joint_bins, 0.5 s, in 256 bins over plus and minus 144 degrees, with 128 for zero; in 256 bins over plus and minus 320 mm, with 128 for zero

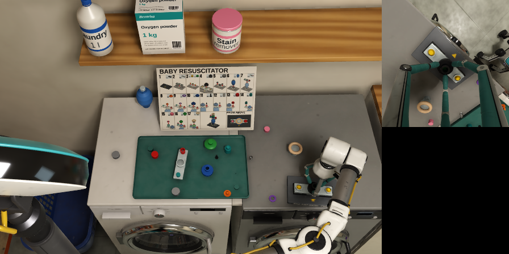R joints 82 78 -84 52 -90 86 53, 479 -702 63, 0 1 -100, -20 98 1, 38, tips 0 -25 199, 22 13 200, -22 13 199. Torso joints 362. Base. Camera -200 -289 1564, 54 5 -84, 3 -100 -4

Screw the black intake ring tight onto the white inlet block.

130 128 125 127 129 128 83 37 128 131 128 125 126 128 130 127 128 128 128 128 128
